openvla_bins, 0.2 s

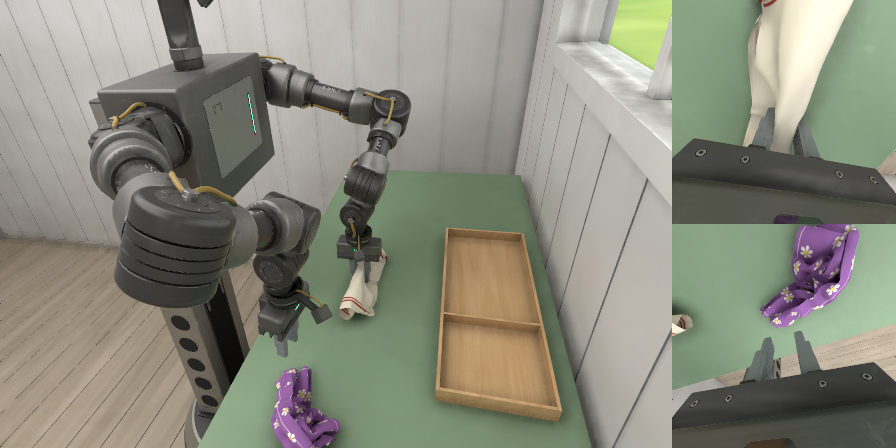R -94 229 793, -2 82 57, -39 51 -77, 30. L 68 144 1127, 7 85 53, -96 -8 25, 25. Base. Camera 746, -7 -85 -53

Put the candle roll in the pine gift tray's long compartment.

128 128 128 128 128 128 69 143 119 127 128 128 128 43 128 128 128
